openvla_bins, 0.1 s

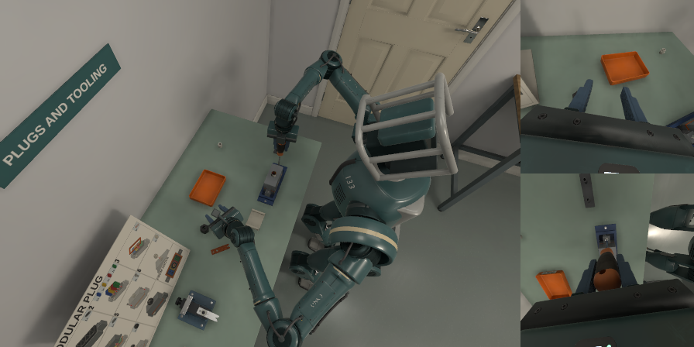R 84 -107 1102, 0 51 86, 97 21 -12, 33. L -172 148 1038, -55 -25 80, 75 -57 34, 50. Base. Camera 1096, 2 -51 -86

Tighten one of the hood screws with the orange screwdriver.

128 128 128 128 126 125 0 128 128 128 128 128 128 117 128 128 128
